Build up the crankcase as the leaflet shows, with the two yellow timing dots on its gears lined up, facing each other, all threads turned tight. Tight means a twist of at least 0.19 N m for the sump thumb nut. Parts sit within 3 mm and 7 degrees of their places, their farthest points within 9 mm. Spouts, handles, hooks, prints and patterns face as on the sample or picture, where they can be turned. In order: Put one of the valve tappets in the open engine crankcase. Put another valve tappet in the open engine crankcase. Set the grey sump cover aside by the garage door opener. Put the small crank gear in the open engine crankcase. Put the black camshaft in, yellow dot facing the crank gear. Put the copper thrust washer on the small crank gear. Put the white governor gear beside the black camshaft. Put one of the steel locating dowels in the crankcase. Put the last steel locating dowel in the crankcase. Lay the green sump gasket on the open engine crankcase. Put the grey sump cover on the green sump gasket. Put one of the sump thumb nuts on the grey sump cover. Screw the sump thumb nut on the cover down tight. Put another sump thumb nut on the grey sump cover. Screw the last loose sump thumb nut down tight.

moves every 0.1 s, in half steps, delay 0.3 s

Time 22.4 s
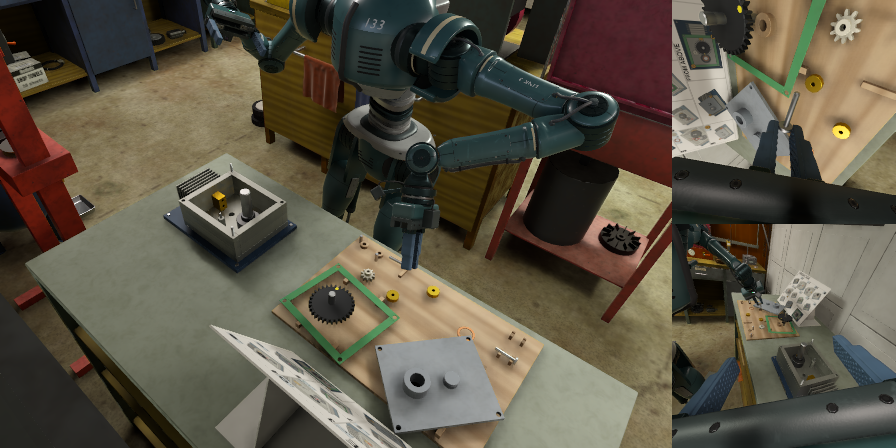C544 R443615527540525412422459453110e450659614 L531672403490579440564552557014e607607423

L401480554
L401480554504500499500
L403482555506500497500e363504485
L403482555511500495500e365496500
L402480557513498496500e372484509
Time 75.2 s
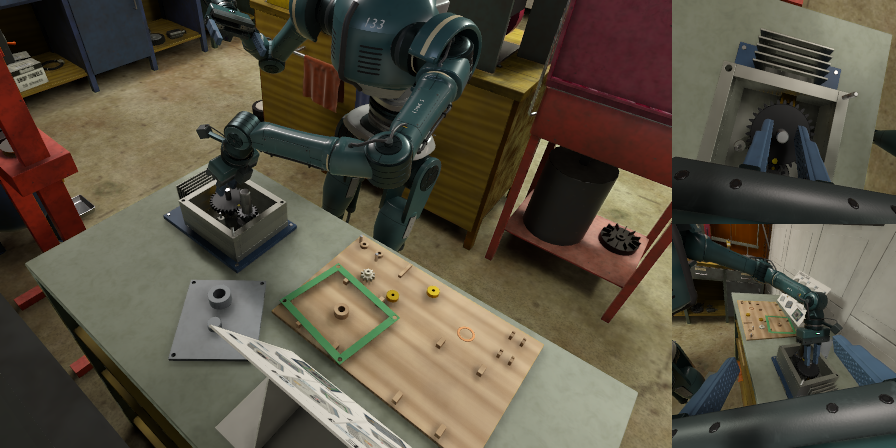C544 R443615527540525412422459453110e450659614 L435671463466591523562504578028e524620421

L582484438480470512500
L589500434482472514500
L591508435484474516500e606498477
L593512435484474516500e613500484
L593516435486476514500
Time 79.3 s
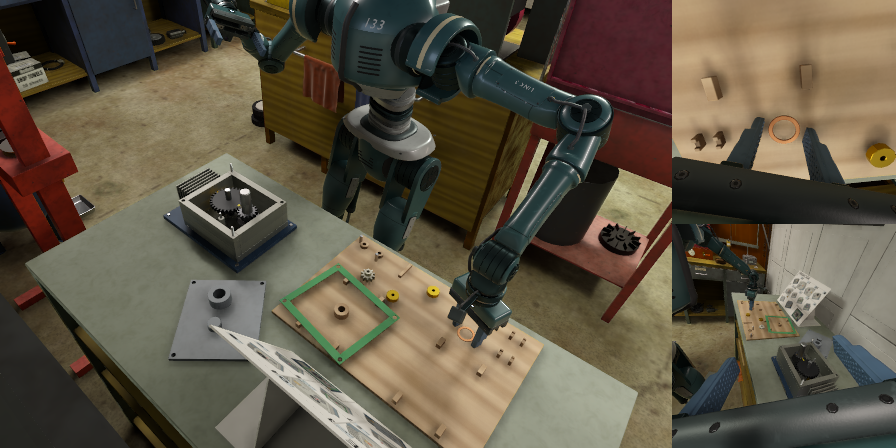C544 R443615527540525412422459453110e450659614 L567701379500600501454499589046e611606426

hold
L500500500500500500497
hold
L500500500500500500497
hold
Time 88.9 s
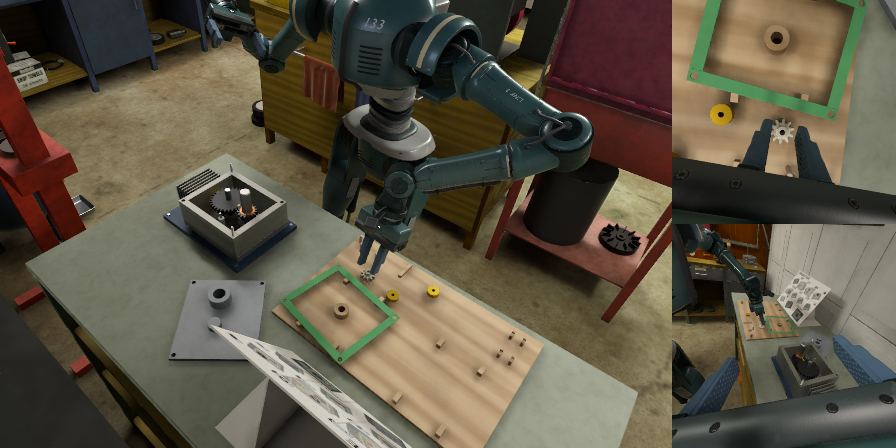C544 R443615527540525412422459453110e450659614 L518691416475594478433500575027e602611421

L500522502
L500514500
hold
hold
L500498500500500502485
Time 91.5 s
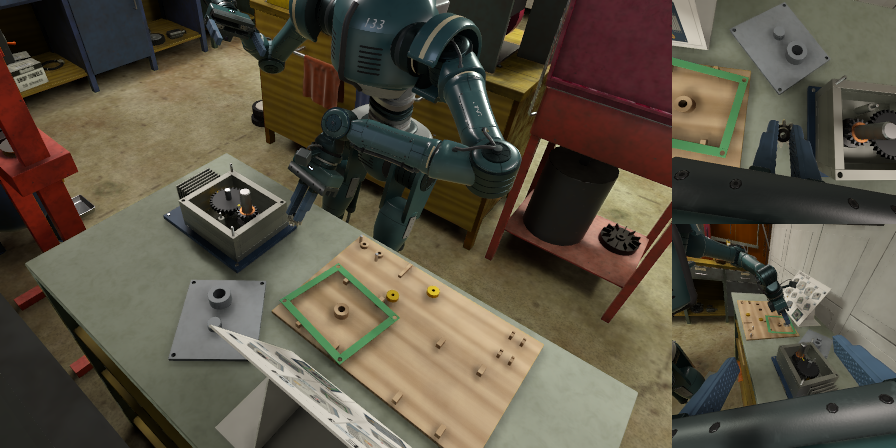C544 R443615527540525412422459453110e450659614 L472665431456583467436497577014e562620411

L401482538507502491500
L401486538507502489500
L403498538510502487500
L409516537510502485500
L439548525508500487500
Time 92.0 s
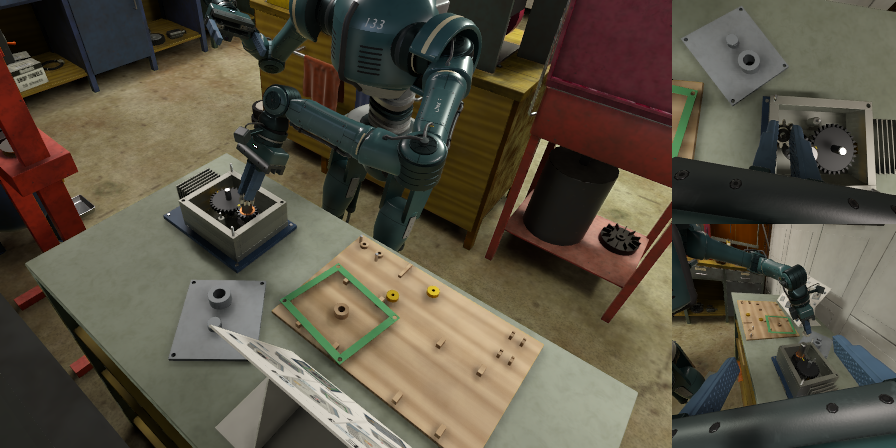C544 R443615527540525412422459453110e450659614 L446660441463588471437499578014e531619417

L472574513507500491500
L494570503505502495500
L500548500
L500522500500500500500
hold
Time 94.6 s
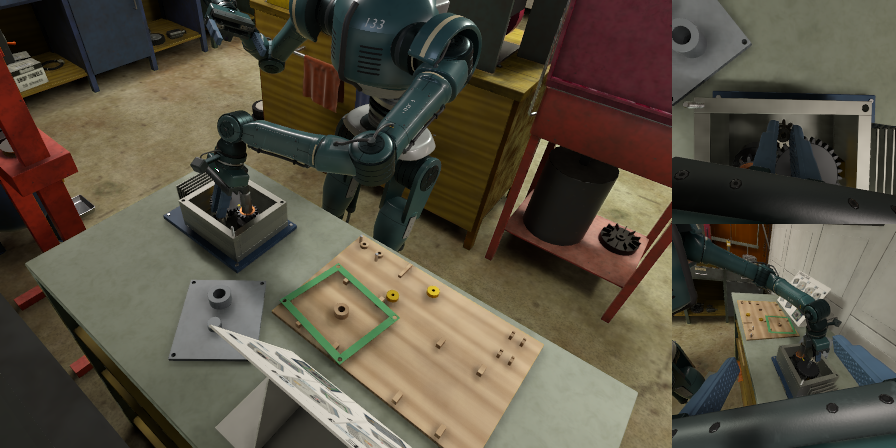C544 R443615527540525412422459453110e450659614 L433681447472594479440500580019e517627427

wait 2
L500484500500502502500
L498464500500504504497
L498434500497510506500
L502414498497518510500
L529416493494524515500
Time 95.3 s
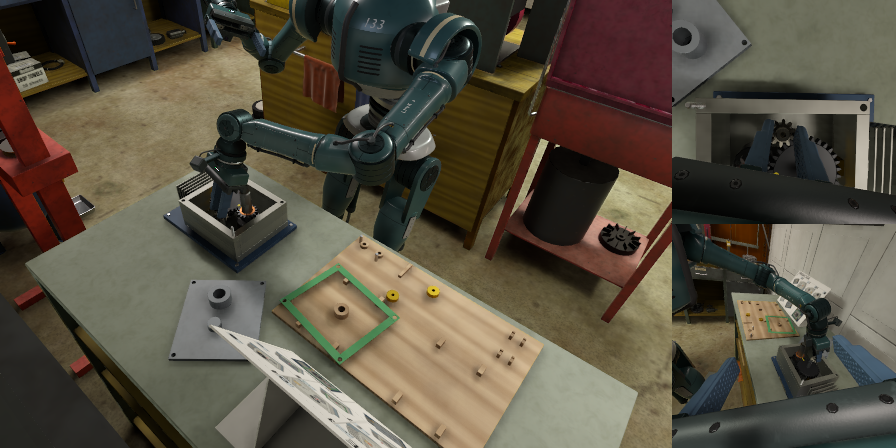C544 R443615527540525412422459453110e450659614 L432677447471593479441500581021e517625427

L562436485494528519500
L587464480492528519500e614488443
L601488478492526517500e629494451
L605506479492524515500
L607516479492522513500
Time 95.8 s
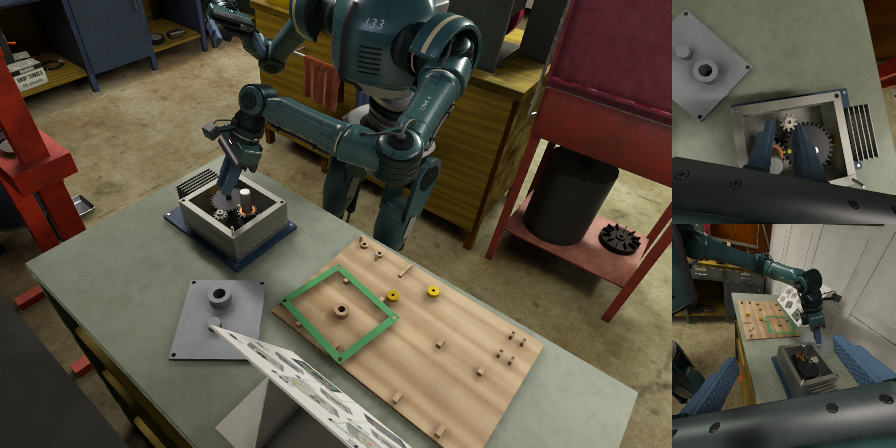C544 R443615527540525412422459453110e450659614 L443659444454587482459497591021e534619416

L607520479493522511500
L607522479495520509500
L605524481495520505500
L607526481496520503500
L607526481498520502500
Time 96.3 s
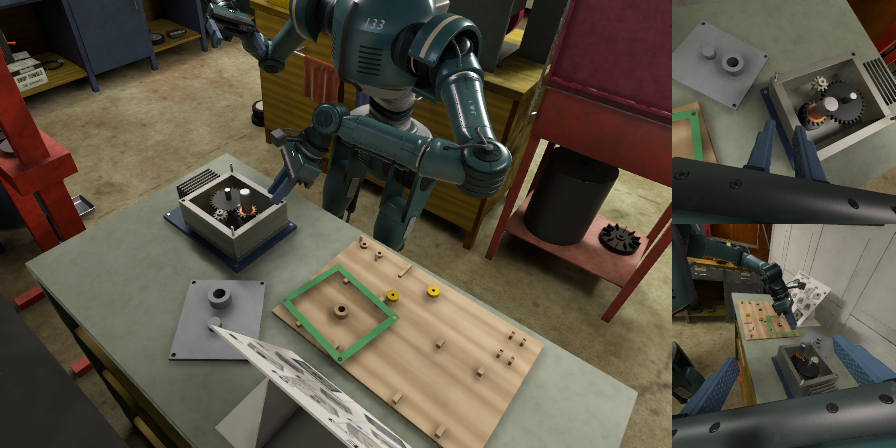C544 R443615527540525412422459453110e450659614 L472663439441580488479499598021e572619411

L607528479500520500500
L607530479500520498500
L607532481502522498500
L607536483502524498500
L599542482500524498500
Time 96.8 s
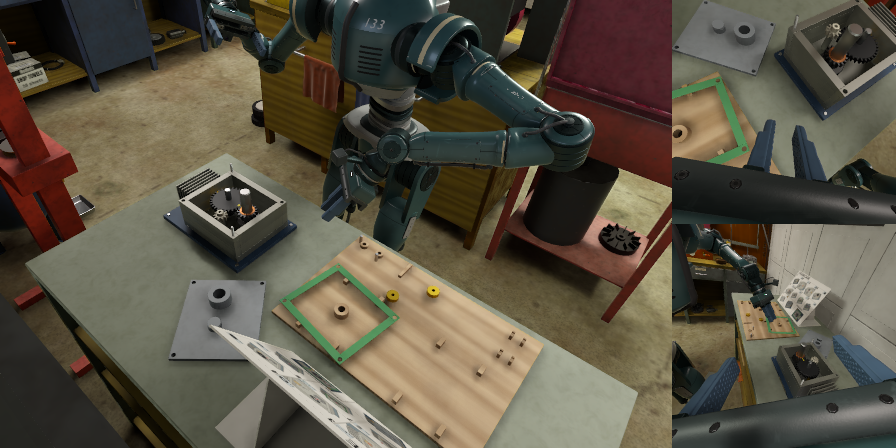C544 R443615527540525412422459453110e450659614 L500670434438579498498501600021e607608423

L576558485500522500500e527482529
L549572492500520500500
L523564497500516500500
L508548501500510500500
L502524500
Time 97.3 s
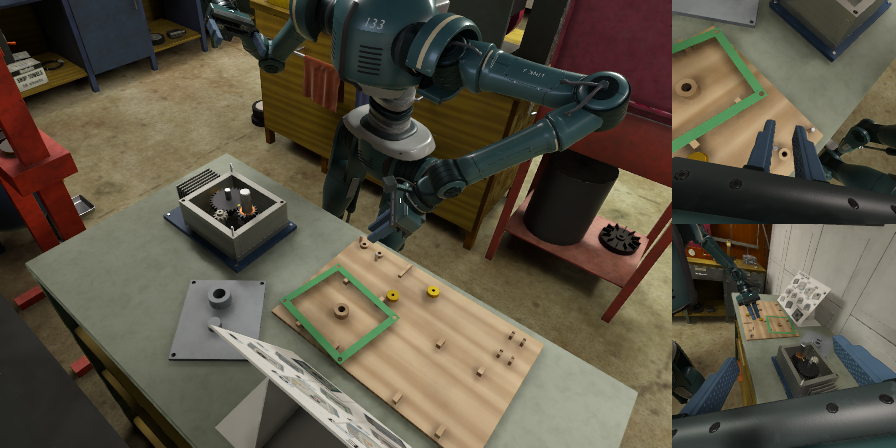C544 R443615527540525412422459453110e450659614 L522684430439579512517499598021e618599434

hold
L500500500
hold
hold
L500510502
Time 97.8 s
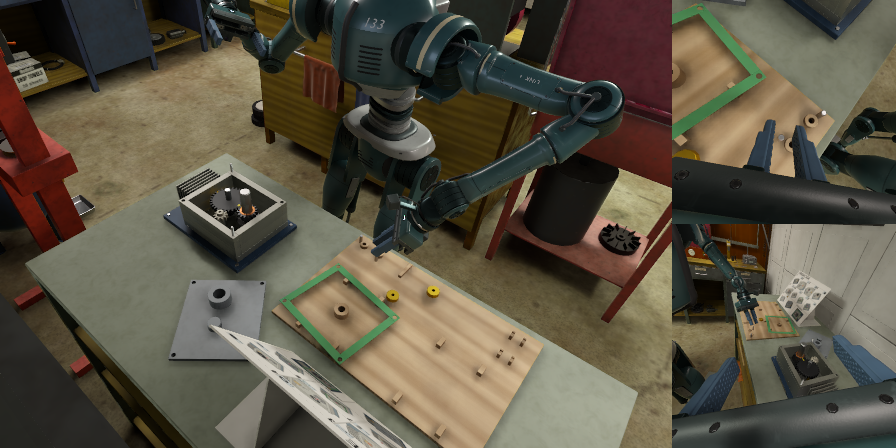C544 R443615527540525412422459453110e450659614 L523690430440579514522499598021e616601432

L498520502
L498524500
L500522498
L502514500
hold
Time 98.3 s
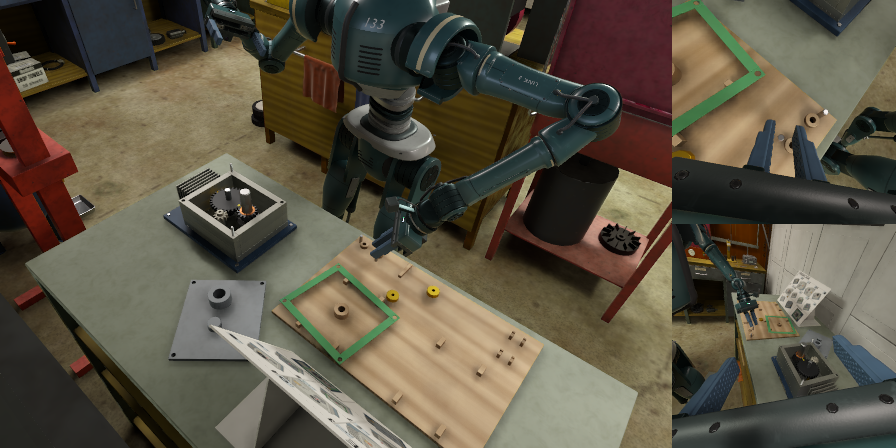C544 R443615527540525412422459453110e450659614 L523693430440579514522499598021e615603430

hold
L500500500500500500479
hold
hold
hold
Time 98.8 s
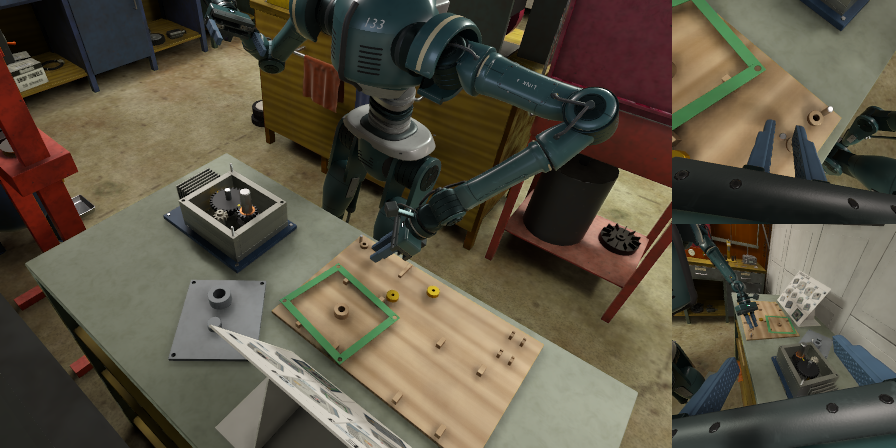C544 R443615527540525412422459453110e450659614 L523695430440579514522499598018e614603430

hold
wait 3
L498488500
L496472500
L487450504500498500500
L472436513500494500500
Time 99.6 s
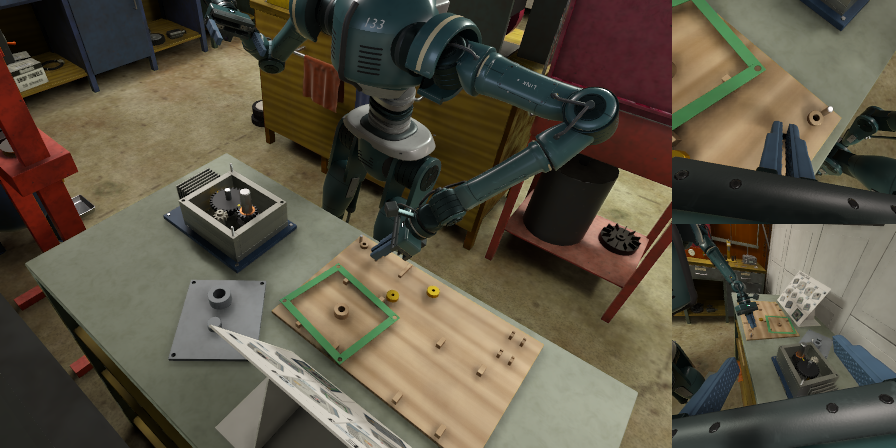C544 R443615527540525412422459453110e450659614 L523695430440579514522499598006e615603430

L448440526500492500500
L425452535500494500500
L412462542500494500500
L412464542500492500500
L412466542500492500500
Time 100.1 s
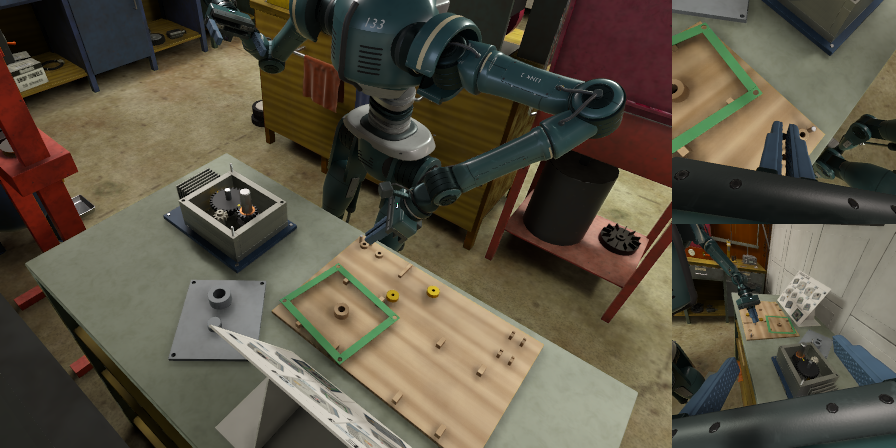C544 R443615527540525412422459453110e450659614 L515681434440579512518499598006e614603429

L410468541500492502500
L410470543502492502500e403540454
L412470544502492500500
L412472544500492500500
L412478542500492500500
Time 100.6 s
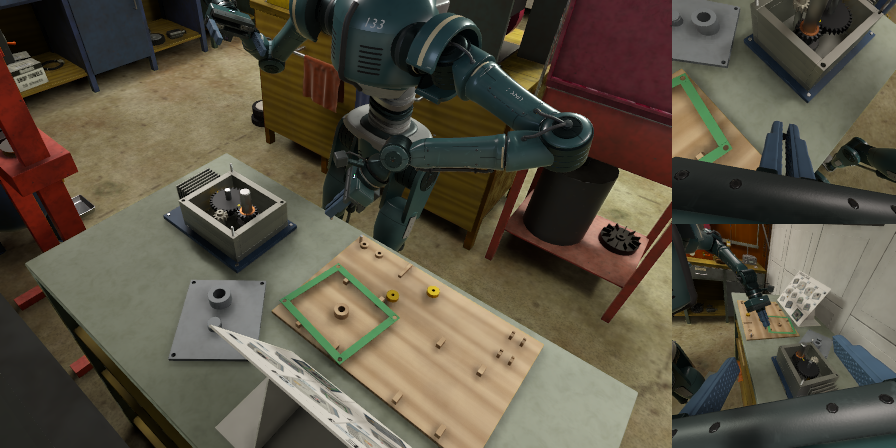C544 R443615527540525412422459453110e450659614 L492672445439579507512500599006e593614417

L423494537500492500500
L438512531500492500500
L466526518
L489528505
L502518500
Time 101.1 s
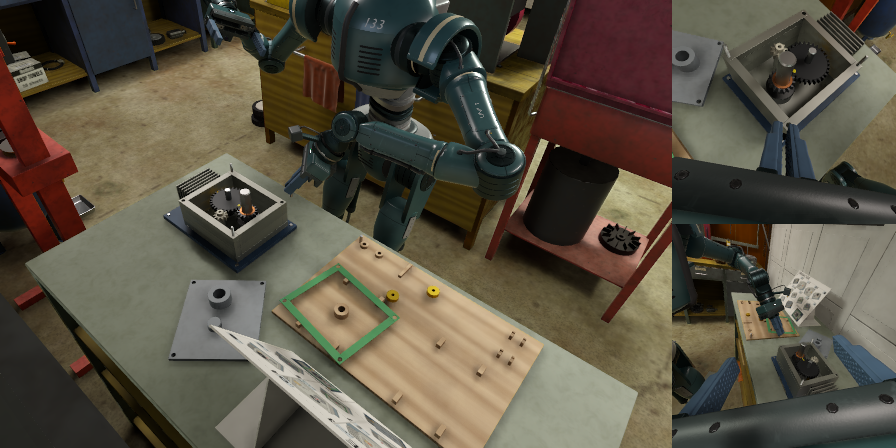C544 R443615527540525412422459453110e450659614 L470668456439579503504500600006e565624412

L502508498
L500502500500498500500
L500500500
hold
hold
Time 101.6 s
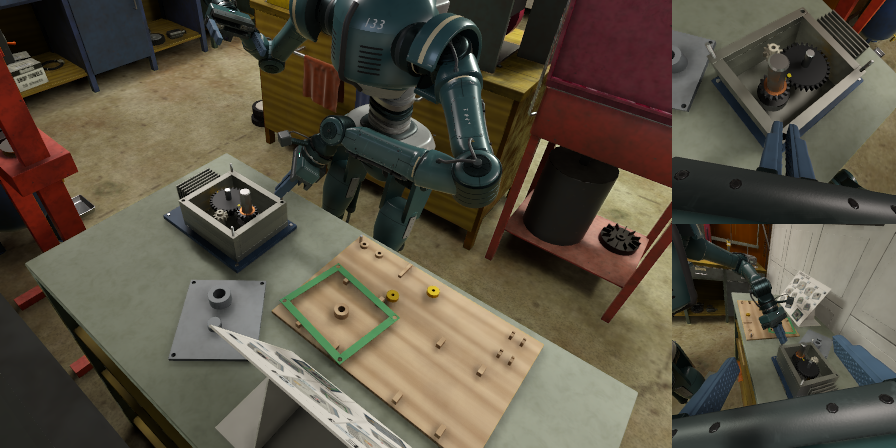C544 R443615527540525412422459453110e450659614 L467672457438579502503500600006e563627412

hold
L500506500
L500510500
L500514500
L500512500
L500508500
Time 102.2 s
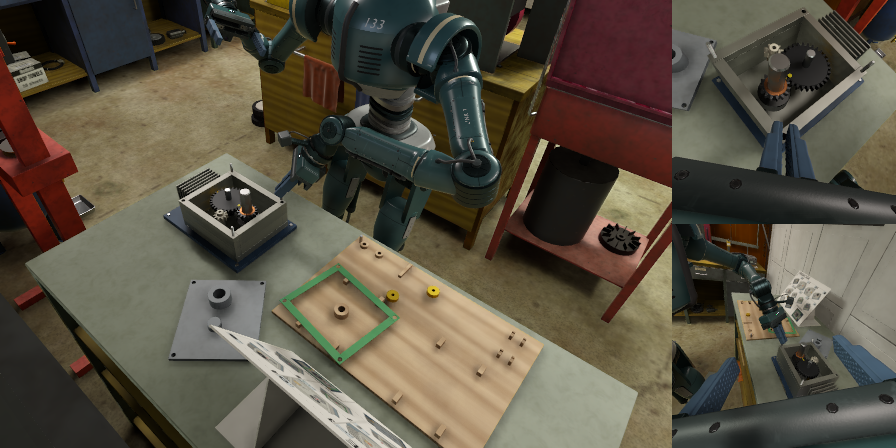C544 R443615527540525412422459453110e450659614 L467673457438579501502500600006e563627413

hold
hold
L500512500
L500520500e500502500
L502526500
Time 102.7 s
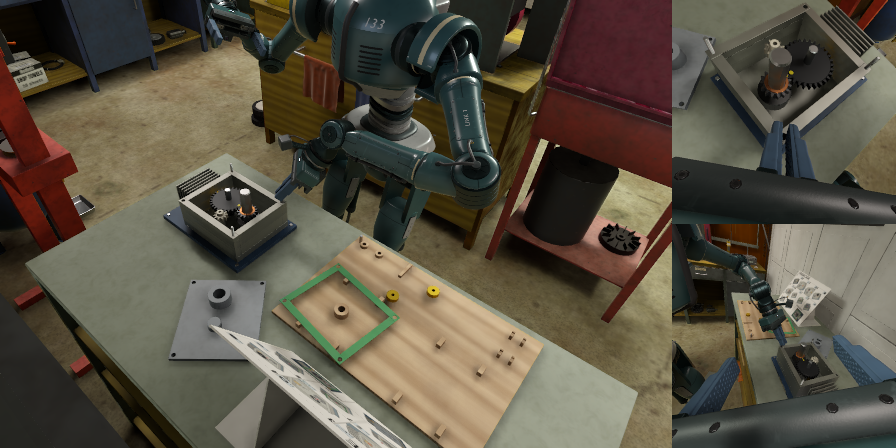C544 R443615527540525412422459453110e450659614 L467674457438578501502500600006e564628413

L502532500
L502538500
L502540500
hold
hold
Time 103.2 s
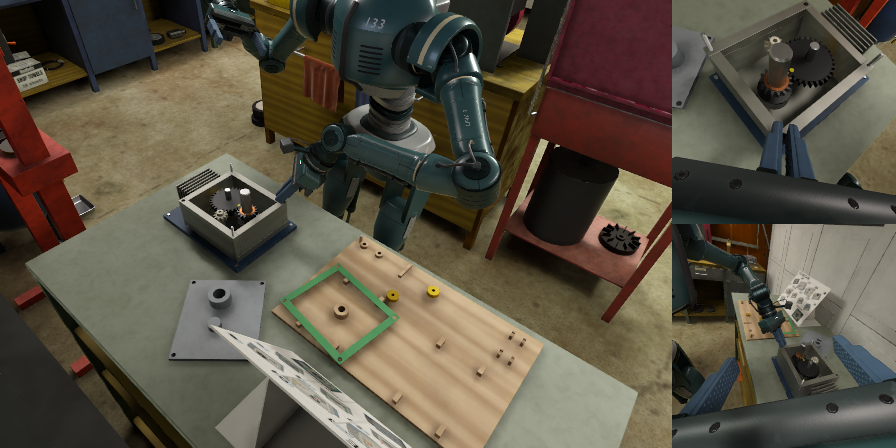C544 R443615527540525412422459453110e450659614 L467677457436577501502501600006e564629413

hold
hold
L502530500
L502524500
L502518500
L502510500
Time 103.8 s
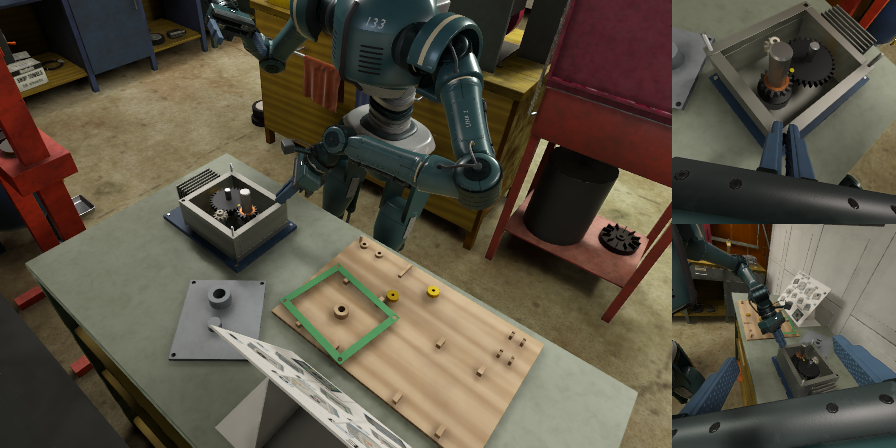C544 R443615528540525412422459453110e450659614 L467677457436577501502501600006e565629413

L502502500
L502498500
hold
L502496500
hold
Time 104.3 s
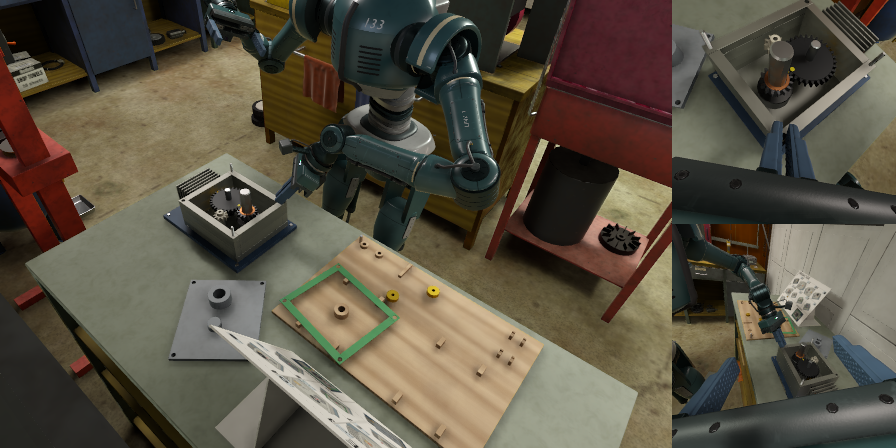C544 R442615527540525412422459453110e450659614 L467677457438578501502500600006e564629413

hold
L502496500500500500513
hold
hold
hold
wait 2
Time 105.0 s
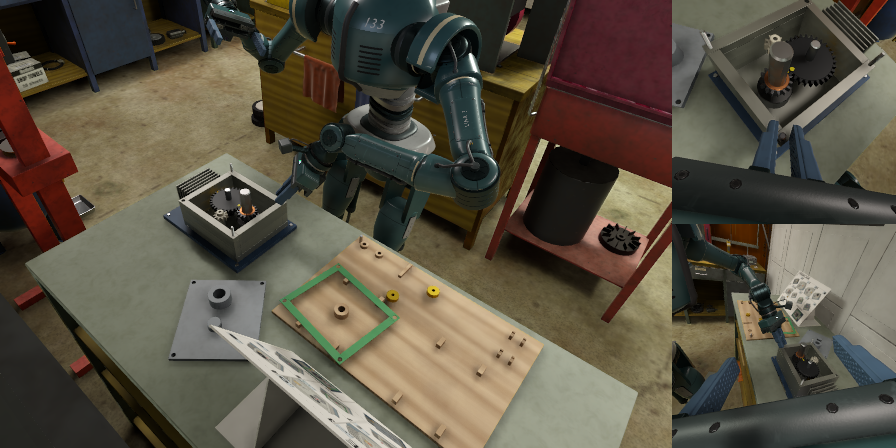C544 R443615527540525412422459453110e450659614 L467676457438579501502500600019e564628413

L500486502500502500500
L504472500500506500503
L529468493500514498500
L558474487500524496500
L585492478500528498500
L600514476500528498500
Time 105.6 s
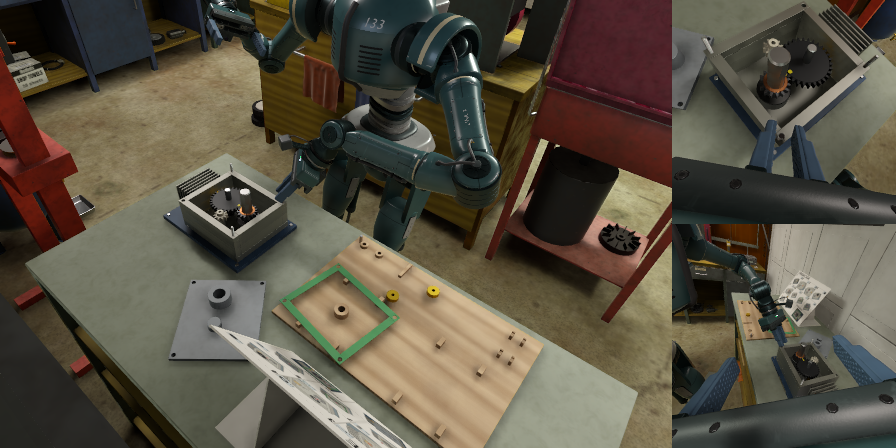C544 R443615527540525412422459453110e450659614 L468673457439579503505500600022e567625412

L606526475500528498500
L604530474500528500500
L604532472500528502500
L602536474500528502500
L587546478500528502500
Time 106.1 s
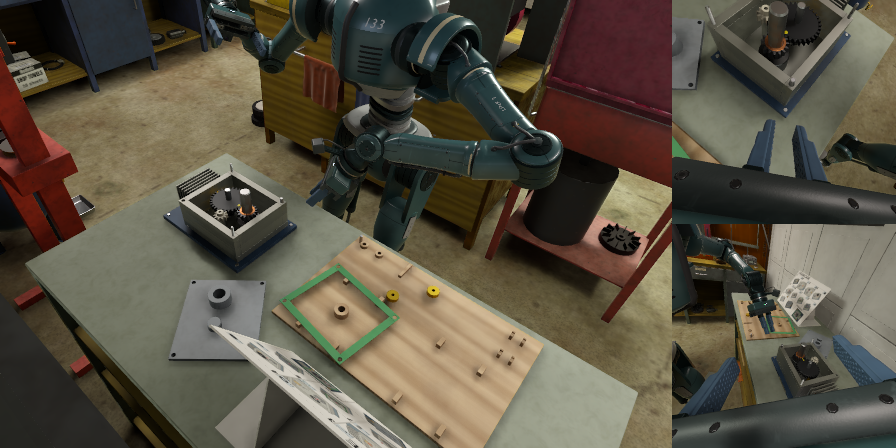C544 R443615527540525412422459453110e450659614 L492674451443580518530499595022e597613418

L568554484502526502500
L539552493502520502500
L514540498
L500522502
L498508500498502500500
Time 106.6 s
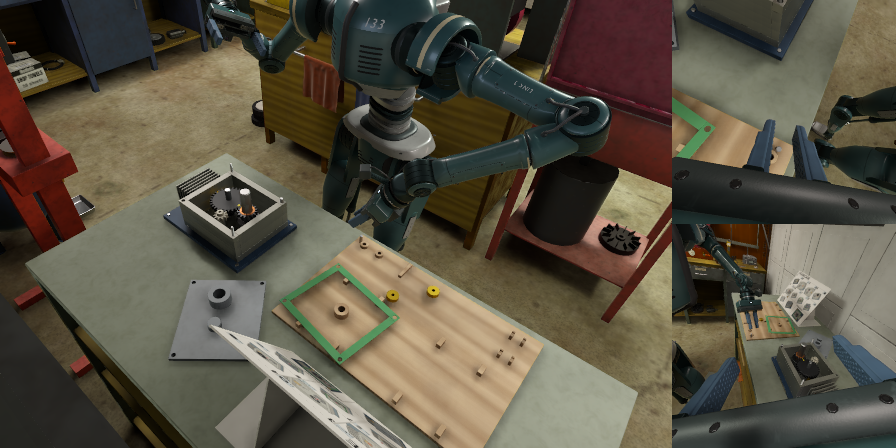C544 R443615527540525412422459453110e450659614 L515686445447579532551499586022e610606426

hold
hold
L500510500
L500520502
L502526502
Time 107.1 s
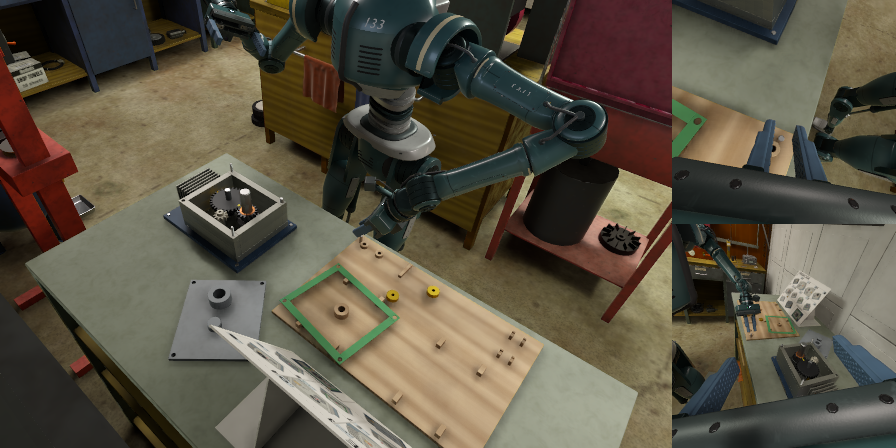C544 R443615527540525412422459453110e450659614 L515690445448578534554500584022e609607425

L502522500
L500514498
hold
hold
L500500500500500498478
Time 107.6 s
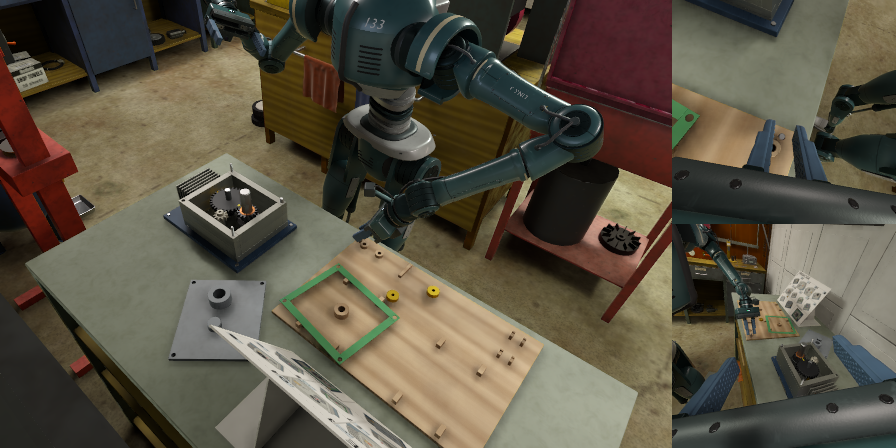C544 R443615527540525412422459453110e450659614 L515695446448578534554500584022e607609424

hold
L500498500500500500500
hold
L500500500
hold
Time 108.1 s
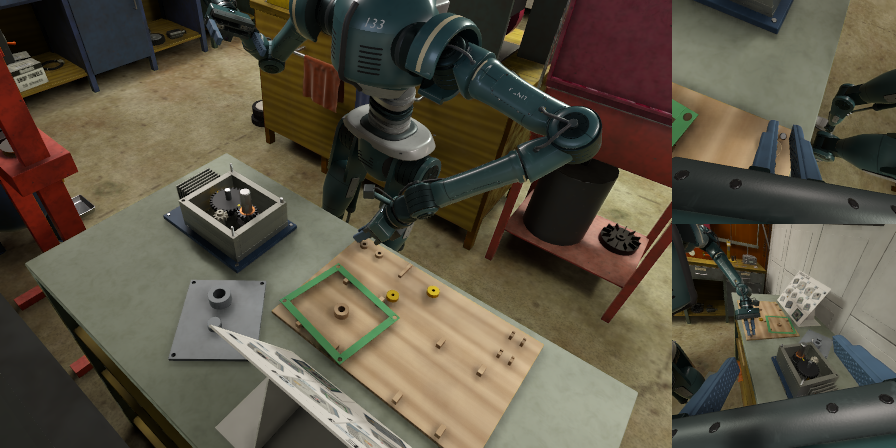C544 R443615527540525412422459453110e450659614 L515695446448579534554499584007e607610424

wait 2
L500486500
L500466500
L498436500500496502500
L496412500498490504500
L490396499497488506500
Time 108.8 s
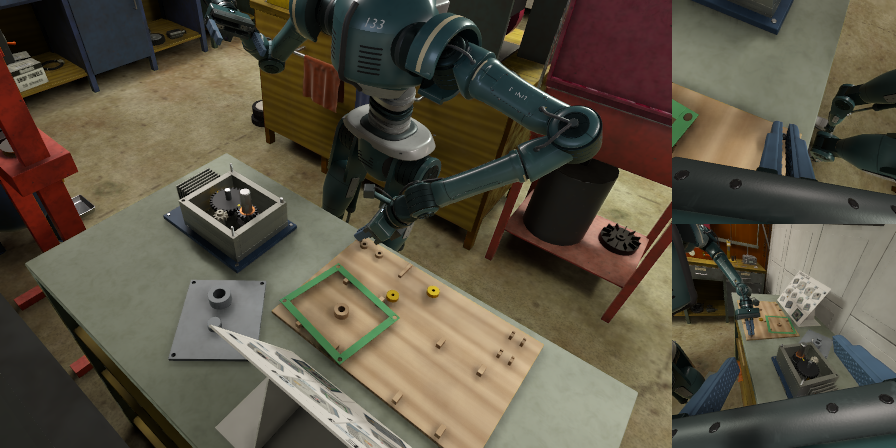C544 R443615527540525412422459453110e450659614 L515693445448579534554499584006e608608425

L478396499497486508500e531482526
L447412504499486508500
L418430508499484510500
L400450510497484508500
L394464511497484508500
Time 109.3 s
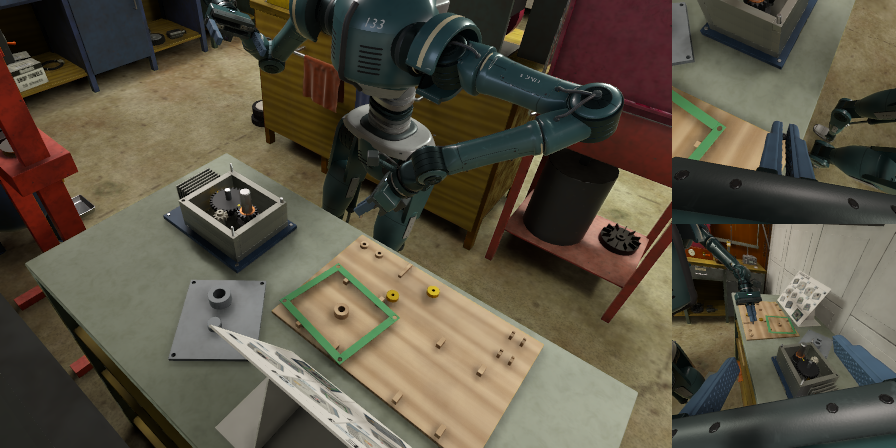C544 R443615527540525412422459453110e450659614 L512669445442577526545504589006e615603430

L390474511499484508500
L390478511501486506500
L388482510501488506500e376530459
L390488513500488504500e375526469
L390492513500488502500e376522479
